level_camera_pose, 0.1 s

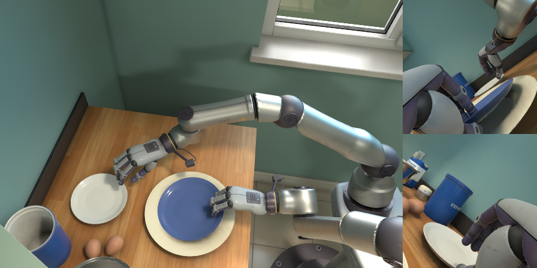R -192 927 521, -55 78 -29, -70 -62 -36, 29, tips 17 28 136, 24 74 138, 5 74 138, -14 74 134. L 74 940 443, -67 74 0, 74 67 -2, 2, tips 17 -38 137, 23 -57 137, 6 -56 136, -12 -57 133. Camera 982, 3 80 60, 100 -3 0
R452732380445578471430438464029t500500500i500500500m500500500r500500500 L519735361433574500574567498002t500500500i500500500m500500500r500500500

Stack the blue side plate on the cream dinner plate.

L519734361433574500574567498007t500503499i501494500m500494500r499495500
